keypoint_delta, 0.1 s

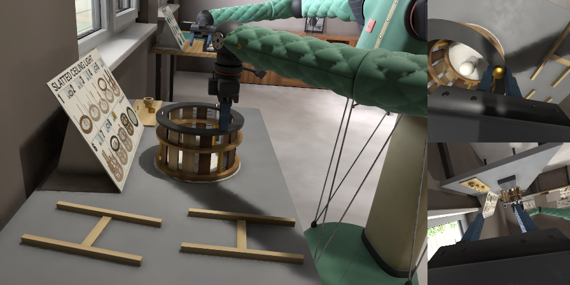R -43 286 1740, -8 42 -90, 100 -1 -9, 66. L 51 339 884, 1 100 0, 7 0 -100, 25. Camera 1259, 3 41 91, 100 -8 0

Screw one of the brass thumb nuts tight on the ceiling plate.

R500500500 L500500499487500528510500476
